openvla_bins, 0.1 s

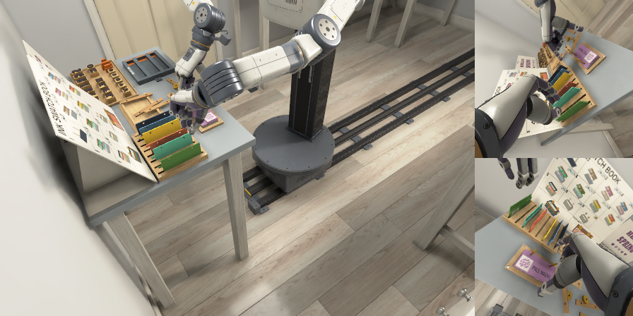R -132 -208 1000, 12 71 69, -80 48 -35, 72, tips 15 -12 123, 15 106 124, 6 43 75, -10 40 70, -22 39 63. L -124 -83 820, -26 72 64, 53 66 -53, 13, tips 15 -33 124, 23 -61 125, 7 -61 125, -10 -40 66, -21 -39 60. Base. Camera 1467, -6 -69 -72

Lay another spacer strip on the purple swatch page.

128 128 128 128 128 128 191 128 128 128 128 128 128 128 128 128 128 128 128 128 128 128 128 128 128 128 128 128 36 128 128 128 128 128 128 128 128 128 128 128 128 128 128 128 128 128 128
